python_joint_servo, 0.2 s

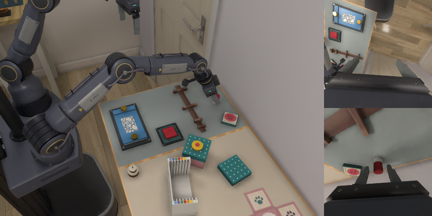R joints -12 69 -43 39 9 49 25, 764 -292 893, 42 -24 -88, 50 87 0, 52. L joints -34 44 -4 37 -15 108 28, 521 20 1177, 0 0 -100, 0 100 0, 110. Torso joints 480. Base. Camera 101 -877 1794, 35 55 -76, 84 -54 0
right.servo_j([-0.201, 1.212, -0.756, 0.688, 0.153, 0.861, 0.434])
right.gripper.move(0.052)
left.servo_j([-0.601, 0.776, -0.071, 0.650, -0.262, 1.891, 0.484])
left.gripper.move(0.110)
torso.move(0.480)
base.move(0.000, 0.000, 0.000)

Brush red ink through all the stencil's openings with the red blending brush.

right.servo_j([-0.199, 1.214, -0.755, 0.681, 0.153, 0.866, 0.434])
right.gripper.move(0.012)
